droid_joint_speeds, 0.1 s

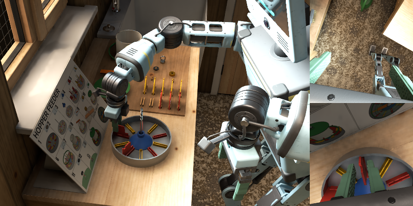R joints 112 18 -108 66 99 -75 -108, 598 -129 72, 0 0 -100, -43 -90 0, 22. L joints 17 126 26 110 131 -95 31, 359 376 398, 0 0 -100, 0 -100 0, 110. Torso joints 458. Base. Camera 633 862 1082, -13 -73 -67, -99 15 4

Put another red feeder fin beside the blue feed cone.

[0.27, 0.13, 0.16, 0.21, 0.08, -0.30, 0.15, 0.80, 0.00, 0.00, 0.00, 0.00, 0.00, 0.00, 0.00, 0.00, 0.000, 0.000, 0.000, 0.00]
